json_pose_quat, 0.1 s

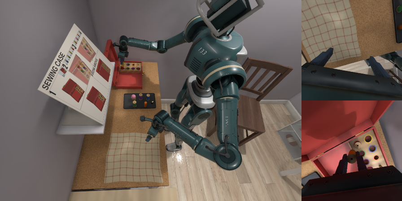R 575 -364 127, 15 -4 -99, -27 -96 0, 26. L 354 302 155, 15 -8 -98, -50 -87 0, 110. Base. Camera 431 633 949, -8 -57 -81, -100 5 7
{"right": {"position": [0.575, -0.364, 0.127], "rotation": [0.010, 0.988, -0.135, 0.078], "gripper": 0.026}, "left": {"position": [0.354, 0.302, 0.155], "rotation": [0.020, 0.963, -0.257, 0.085], "gripper": 0.110}, "base": [0.000, 0.000, 0.000]}

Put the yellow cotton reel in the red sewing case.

{"right": {"position": [0.581, -0.417, 0.126], "rotation": [0.016, 0.987, -0.138, 0.080], "gripper": 0.000}}
